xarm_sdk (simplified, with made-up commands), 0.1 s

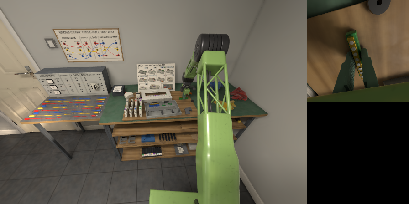R 950 -55 15, 0 0 -100, -99 -14 0, 15. Base. Head 3 38. Camera 26 200 694, 78 4 -62, 6 -100 0
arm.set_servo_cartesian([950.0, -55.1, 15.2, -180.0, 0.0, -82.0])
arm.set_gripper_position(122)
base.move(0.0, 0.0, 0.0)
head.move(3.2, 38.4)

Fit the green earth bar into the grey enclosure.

arm.set_servo_cartesian([949.0, -53.1, 30.7, -180.0, 0.0, -82.0])
arm.set_gripper_position(4)
